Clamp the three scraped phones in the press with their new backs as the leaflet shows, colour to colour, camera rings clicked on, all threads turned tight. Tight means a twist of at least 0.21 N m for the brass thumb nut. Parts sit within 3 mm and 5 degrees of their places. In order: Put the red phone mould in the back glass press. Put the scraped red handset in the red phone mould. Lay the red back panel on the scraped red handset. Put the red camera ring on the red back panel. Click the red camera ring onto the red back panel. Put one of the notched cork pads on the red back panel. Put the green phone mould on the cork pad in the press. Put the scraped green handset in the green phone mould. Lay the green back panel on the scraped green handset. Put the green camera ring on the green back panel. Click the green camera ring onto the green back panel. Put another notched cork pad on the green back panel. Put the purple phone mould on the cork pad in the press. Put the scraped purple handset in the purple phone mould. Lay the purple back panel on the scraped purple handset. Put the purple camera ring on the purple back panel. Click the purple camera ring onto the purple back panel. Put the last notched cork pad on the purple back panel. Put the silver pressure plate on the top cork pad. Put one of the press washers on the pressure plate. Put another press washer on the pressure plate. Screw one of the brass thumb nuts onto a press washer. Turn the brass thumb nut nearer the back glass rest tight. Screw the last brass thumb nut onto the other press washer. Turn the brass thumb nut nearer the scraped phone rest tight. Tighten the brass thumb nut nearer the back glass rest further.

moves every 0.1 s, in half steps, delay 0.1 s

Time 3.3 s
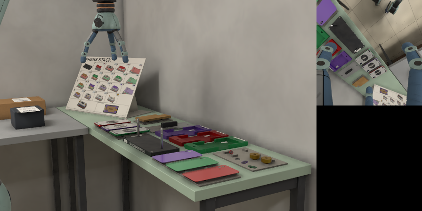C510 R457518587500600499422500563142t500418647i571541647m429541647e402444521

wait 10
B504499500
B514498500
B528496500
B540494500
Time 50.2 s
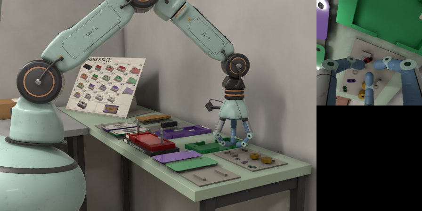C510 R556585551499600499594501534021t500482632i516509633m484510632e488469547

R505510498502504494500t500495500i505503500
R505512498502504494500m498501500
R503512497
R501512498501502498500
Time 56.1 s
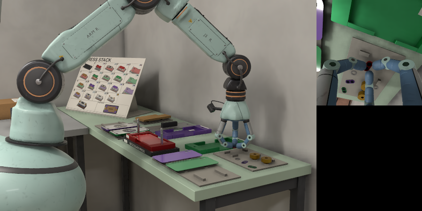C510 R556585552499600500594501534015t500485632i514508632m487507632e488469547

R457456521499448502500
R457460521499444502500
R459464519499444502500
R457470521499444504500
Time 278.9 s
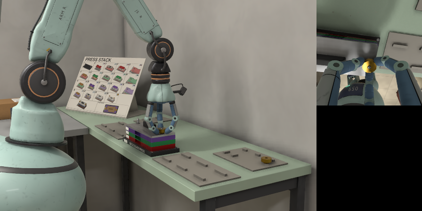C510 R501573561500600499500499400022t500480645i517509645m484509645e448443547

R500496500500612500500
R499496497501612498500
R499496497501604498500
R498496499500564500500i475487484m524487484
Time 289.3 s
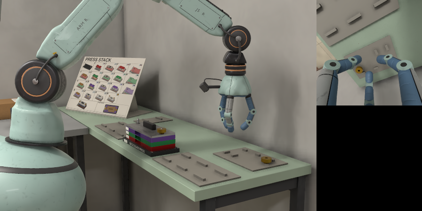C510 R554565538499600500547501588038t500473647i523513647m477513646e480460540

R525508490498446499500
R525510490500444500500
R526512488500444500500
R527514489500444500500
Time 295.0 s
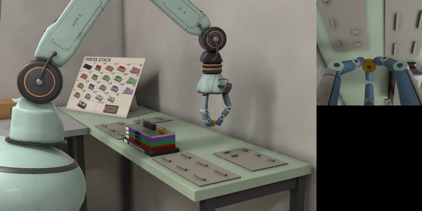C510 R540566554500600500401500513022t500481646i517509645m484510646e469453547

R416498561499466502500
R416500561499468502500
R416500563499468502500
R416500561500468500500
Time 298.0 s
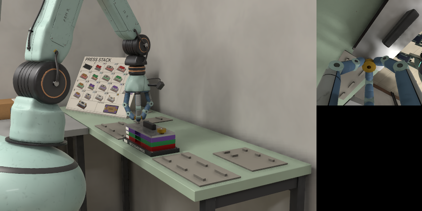C510 R480571599500600499418500442022t500481646i516510645m484509646e442443556

R498510499
hold
R500504500
hold
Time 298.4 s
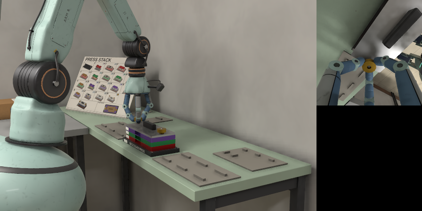C510 R480572599500600500418500442022t500481645i517510645m484509646e443444556

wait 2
R500504500500508500500
R500504500500546500500
R500504500500588500500
R500504500498606499500
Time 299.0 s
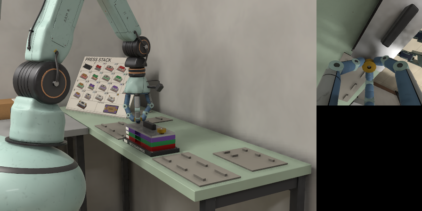C510 R480572599500600500411500455022t500481645i517509645m484510646e443444556

R500504500498612499500
R500504500500612500500
R500504500500614500500
R500504500500614500500
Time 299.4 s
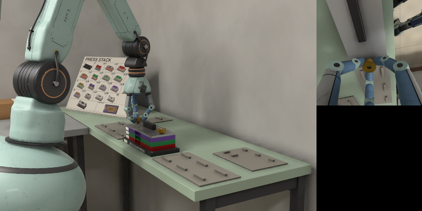C510 R480572599500600499406500533022t500481645i517509645m484510646e443444556

R500504500500614500500t499519490i476490486m526484482
R501504498500612500500
R501504498500612500500
R500504500500612500500t499518491
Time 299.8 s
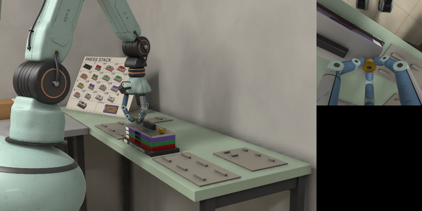C510 R480572599500600499462501593022t500481645i517510645m484510646e443444556

R500504500500612500500
R500504500500612500500
R500504500500612500500
R501504498500614500500
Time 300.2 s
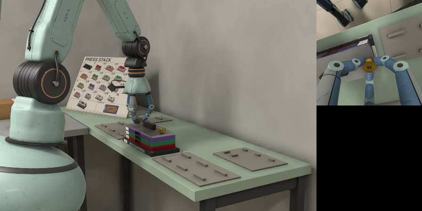C510 R480572599500600499543500590022t500481645i517510645m484510646e443444556

R501504498500612500500
R501504498500614500500
R501504498500612500500
R501504498500612500500
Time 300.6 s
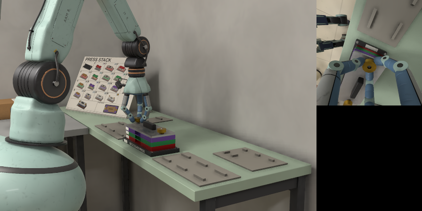C510 R480572599500600499596500528022t500481645i517509645m484510646e443444556

R501504498500612500500
R501502498500612500500
R501502498500614500500
R501504498500612500500t499518491i475491487m526483482
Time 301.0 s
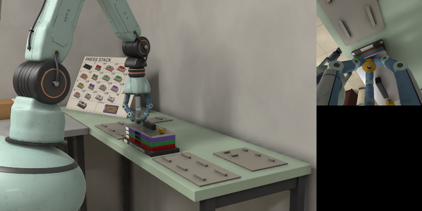C510 R480572599500600499590499457022t500481645i517509645m484510646e443444556

R501504498500612500500
R501502498500614500500
R501502498500612500500
R501504498500612500500
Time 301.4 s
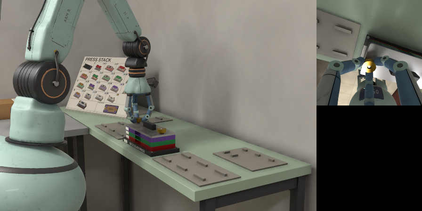C510 R480572599500600499518499402022t500481645i517510646m484509646e443444557

R500502500500606500500
R500502500500568500500
hold
hold
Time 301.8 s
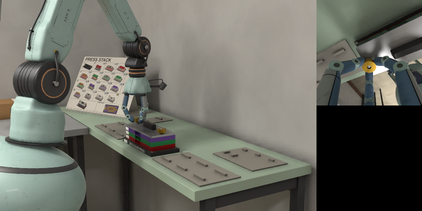C510 R480572599499600500451499413022t500481645i516510646m484509646e443444556

hold
Rt499510496i487495494m514491492
Rt500499500i499500500m501500500
Rt500498500i502501500m498501500
R500502500498494499500t500496500i503502500m497502500
R500502500498454499500t500493500i506504500m494504500
R500502500500412500500t500492500i507504500m493504500
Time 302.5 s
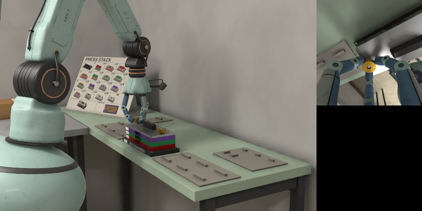C510 R480572599500600499450499413027t500478646i518511646m481511646e443444557

R500500500502392501500t500496500i505502500m495503500
R500500500500390500500t500499501i502501501
R500500500500388500500
R500500500500388500500
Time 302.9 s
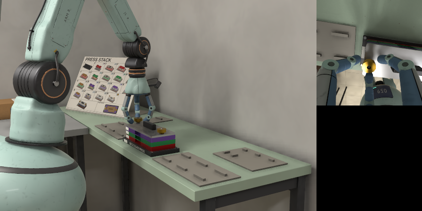C510 R480572599500600499522499403042t500471646i525514646m475514646e443444557

R500500500500388500500
R500500500499390502500
R500500500499390502500
R500500500500390500500
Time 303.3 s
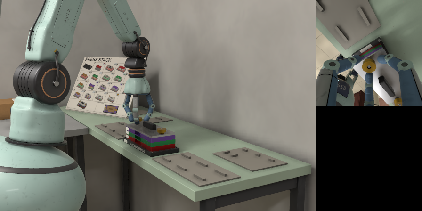C510 R480572599500600499582499443042t500472647i525515647m475515646e443444557

R500500500500390500500
R500500500500388500500
R500500500499390502500
R500500500499390502500
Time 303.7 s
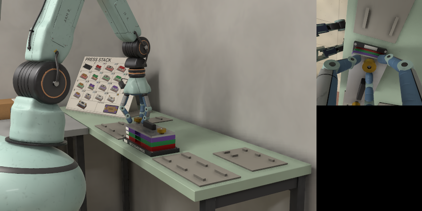C510 R480572599500600499594500533042t500472647i525515647m475515646e443444557

R500500500500388500500
R500500500500390500500
R500500500500390500500
R500500500500388500500
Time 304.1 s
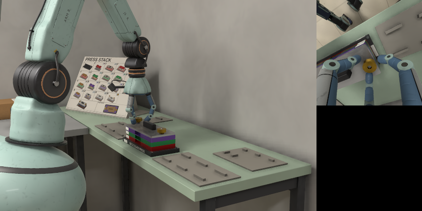C510 R480572599500600499539501592042t500472647i525515647m475515646e443444557

R500500500500388500500
R500500500499390502500
R500500500499390502500
R500500500500390500500
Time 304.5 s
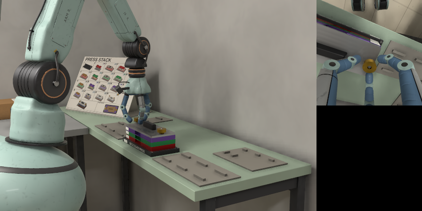C510 R480572599500600499457501590042t500472647i525515647m475515646e443444557

R500500500500388500500
R500500500500388500500
R500500500500390500500
R500500500500390500500
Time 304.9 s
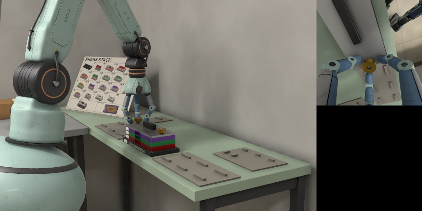C510 R480572599500600499404500529042t500472647i525515647m475515646e443444557

R500500500500392500500
R500500500500396500500
R500500500500436500500
R500500500500478500500
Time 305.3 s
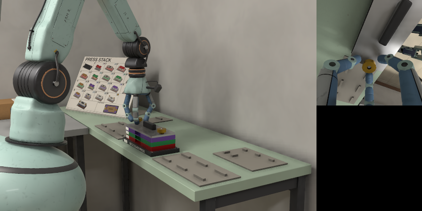C510 R480572599500600499413499450042t500472647i525515647m475515646e443444557

hold
hold
Rt500511500i490494500m510494501
hold
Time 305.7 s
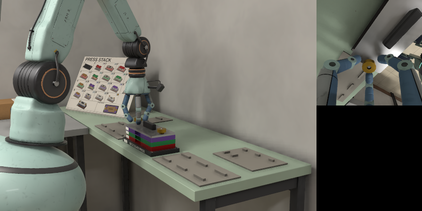C510 R480572599500600499419499442042t500472647i525515647m475515646e443444557

Rt500506500i495497500m509495500
Rt500502499i498499499m502499499
Rt500510495i489493494m512493493
Rt500518491i479487487m522487487
Rt500524487i472484481m529483480
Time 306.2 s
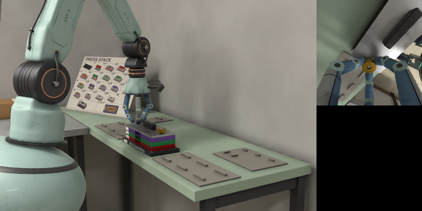C510 R480572599500600499418499442024t500480647i517510646m482510647e443444557

R500498500500506500500t500518492i479488488m522487487
R501498498500546500500t500516492i481488488m521489488
R501498498500588500500
R500498500500606500500t500518491i479487487m522488487
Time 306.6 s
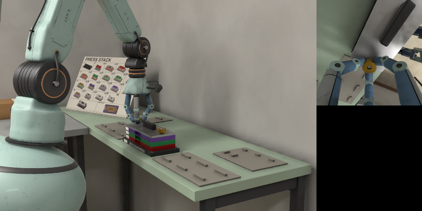C510 R480573599500600499407499463023t500481646i516510646m482510647e443444557

R501498498500612500500t500520490i476486485m524486485
R501498498500612500500t500522488i473485482m527485482
R500498500500610500500t500523488i472484481m528484481
R500498500500610500500
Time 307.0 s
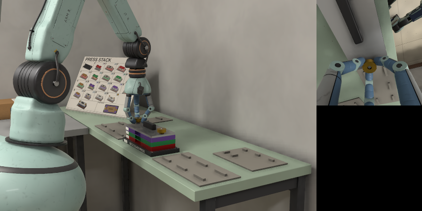C510 R480573599499600499410500543022t500482646i516510646m483510646e443444557

R500498500500612500500
R500498500500610500500
R500498500498610499500
R500498500498612499500
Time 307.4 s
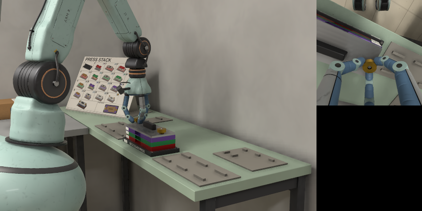C510 R480573599499600499472500596022t500482646i517510646m483510646e443444557

R500498500501612498500
R500498500501610498500
R500498500500612500500
R500498500500610500500
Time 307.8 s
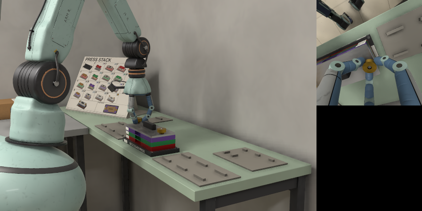C510 R480573599500600499544501590022t500482646i517509646m483510646e443444557

R500498500500610500500
R500498500500612500500
R502498501501610498500
R502498501501610498500
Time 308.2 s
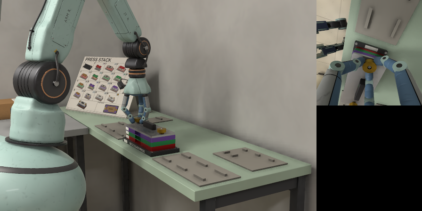C510 R480573599499600499596501528022t500482646i517509646m483510646e443444557

R500498500500612500500
R501498498500612500500
R501498498500612500500
R501498498500610500500
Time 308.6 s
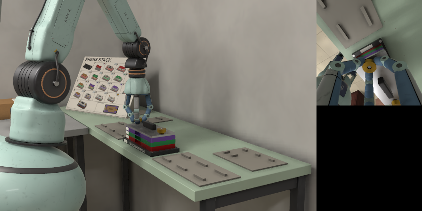C510 R480573599500600499580500439022t500481646i517509646m483509646e443444557

R503498499500612500500
R501498498498610499500
R501496498498610499500
R501498498500610500500
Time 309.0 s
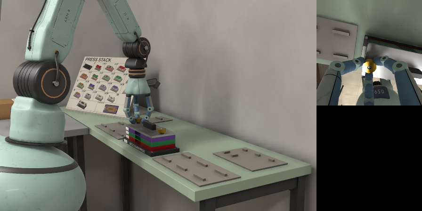C510 R480573599500600499509499400022t500481646i517509646m483509646e443444557

R501498498500604500500
R501496498498564499500
R501496498498522499500
hold
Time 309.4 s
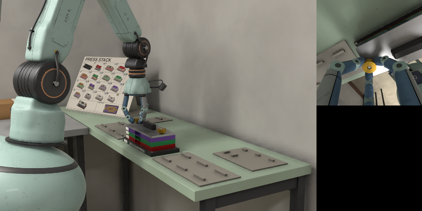C510 R480573599500600499451499413022t500481646i516509646m483509646e443444557

hold
Rt500512494i485491492m515492492
Rt500501500i499500500m501500500
R501498498t500498500i502501500m498501500
R498500499500492500500t500496500i503502500m497502500
R498500499500454500500t500493499i506504499m495503499
R500500500500412500500t500493500i506503500
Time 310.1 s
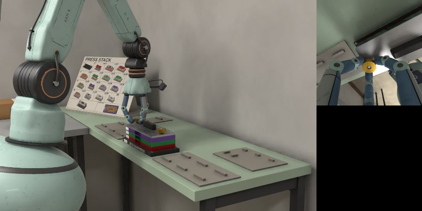C510 R480573599500600499452499412028t500478647i519511647m480511647e443444557

R500500500500392500500t500496500i504502500
R500500500500390500500t500499500
R500500500499388502500
R500500500499388502500
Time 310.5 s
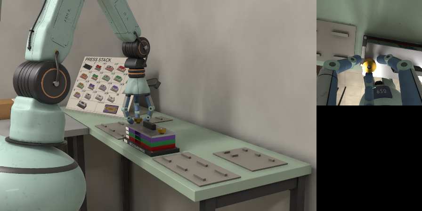C510 R480573599500600499513499401039t500472647i524513646m476513646e443444557

R500500500502388501500
R500500500502388501500
R500500500500390500500
R500500500500390500500
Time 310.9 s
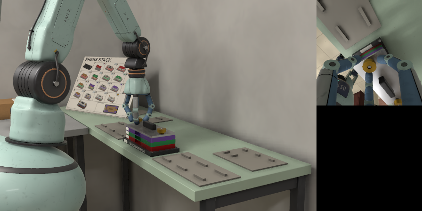C510 R480573599500600500588500453039t500472647i524514646m476513646e443444557

R500500500500388500500
R500500500500388500500
R500500500500390500500
R500500500500390500500
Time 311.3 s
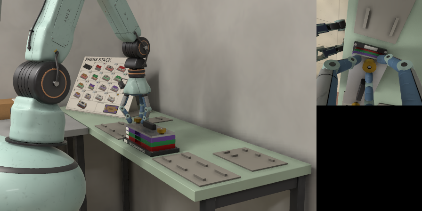C510 R480573599500600500594500534039t500472646i524514646m476513646e443444557

R500500500500390500500
R500500500500388500500
R500500500498390499500
R500500500498388499500
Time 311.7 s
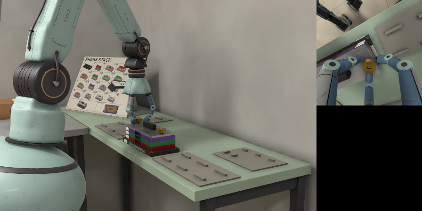C510 R480573599500600500538500592039t500472646i524514646m476513646e443444557

R500500500499388502500
R500500500499390502500
R500500500500390500500
R500500500500388500500
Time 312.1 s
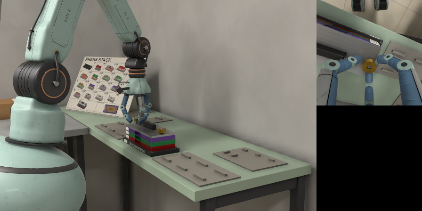C510 R480573599499600499457501590039t500472647i524514646m476513646e443444557

R500500500500388500500
R500500500500388500500
R500500500500390500500
R500500500500390500500
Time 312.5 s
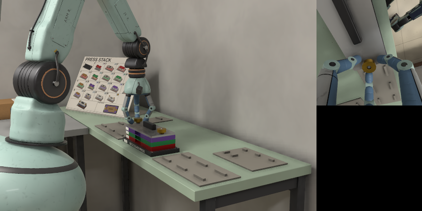C510 R480573599500600499404500528039t500472647i524514646m476513646e443444557

R500500500500390500500
R500500500500398500500
R500500500500438500500
R500500500500478500500
